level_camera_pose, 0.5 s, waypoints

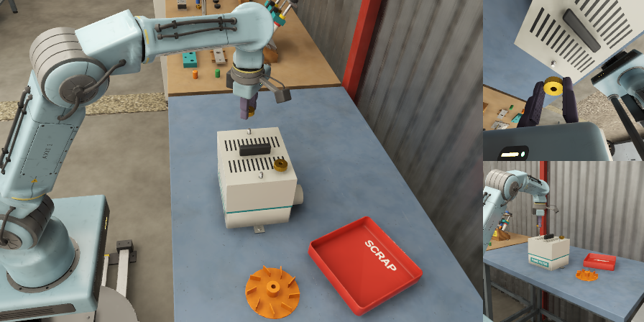R 25 495 694, -1 100 0, -46 0 -89, 28. Base. Camera 715, 2 68 73, 100 -3 0
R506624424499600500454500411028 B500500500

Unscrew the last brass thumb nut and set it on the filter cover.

R496628421499600500402499479000
